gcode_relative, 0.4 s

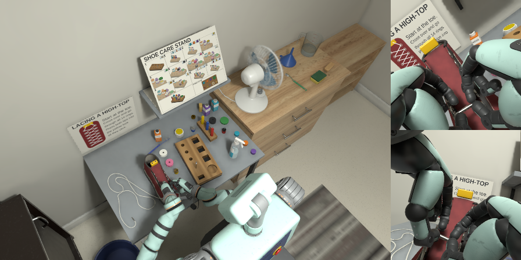R 479 71 115, 51 61 -61, 82 -12 56, 0, tips 15 32 91, 16 44 92, 5 37 57. L 478 88 117, 21 -22 -95, -97 3 -22, 6, tips 14 -26 90, 15 -53 92, 5 -37 62. Base. Camera -18 365 1505, 42 -36 -83, -62 -78 3

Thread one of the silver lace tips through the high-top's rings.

T2 G91 G1 X-0.1 Y-0.5 Z0.2 A0.0 B0.0 C0.0 S0.0
T2 M100 (thumb) -0.1 -5.6 0.0
T2 M100 (index) -0.6 5.3 0.1
